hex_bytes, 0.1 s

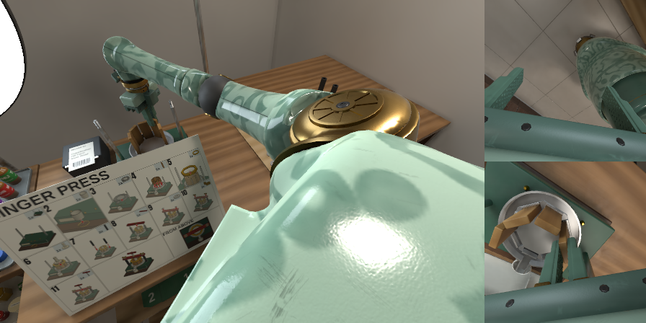R -302 428 529, 0 100 0, 30 0 95, 9. L -243 627 -330, 1 100 0, 45 0 89, 110. Base. Head -63 51. Camera 1408, 0 77 63, 100 0 0

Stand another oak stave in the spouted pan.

801800820800800800FFF800800800800800800000800800800800800
